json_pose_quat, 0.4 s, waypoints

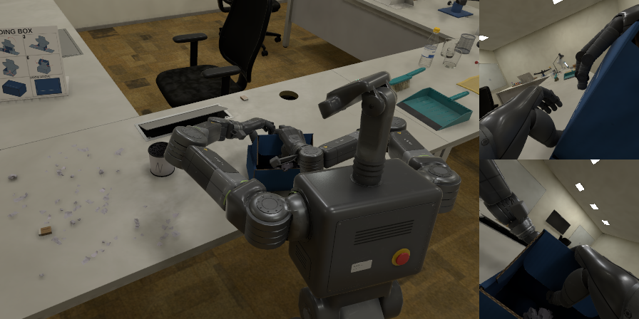R 518 -4 138, 62 -1 -78, 78 -1 62, 55, tips 15 11 125, 21 81 125, 4 81 125, -13 79 122, -28 83 109. L 615 -9 90, -10 -63 -77, -43 73 -53, 47, tips 15 -16 124, 21 -78 125, 4 -78 125, -12 -78 122, -28 -81 109. Base. Camera -522 505 963, 74 -27 -61, -29 -95 6
{"right": {"position": [0.518, -0.004, 0.138], "rotation": [0.237, 0.673, 0.661, 0.231], "gripper": 0.055, "thumb": [0.015, 0.011, 0.125], "index": [0.021, 0.081, 0.125], "middle": [0.004, 0.081, 0.125], "ring": [-0.013, 0.079, 0.122], "little": [-0.028, 0.083, 0.109]}, "left": {"position": [0.615, -0.009, 0.090], "rotation": [0.121, 0.191, -0.922, 0.314], "gripper": 0.047, "thumb": [0.015, -0.016, 0.124], "index": [0.021, -0.078, 0.125], "middle": [0.004, -0.078, 0.125], "ring": [-0.012, -0.078, 0.122], "little": [-0.028, -0.081, 0.109]}, "base": [0.000, 0.000, 0.000]}

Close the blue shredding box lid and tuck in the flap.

{"right": {"position": [0.529, -0.004, 0.136], "rotation": [0.186, 0.689, 0.676, 0.185], "gripper": 0.049, "thumb": [0.015, 0.017, 0.125], "index": [0.021, 0.078, 0.125], "middle": [0.004, 0.079, 0.125], "ring": [-0.013, 0.075, 0.122], "little": [-0.027, 0.083, 0.109]}, "left": {"position": [0.615, -0.009, 0.089], "middle": [0.004, -0.077, 0.125]}}
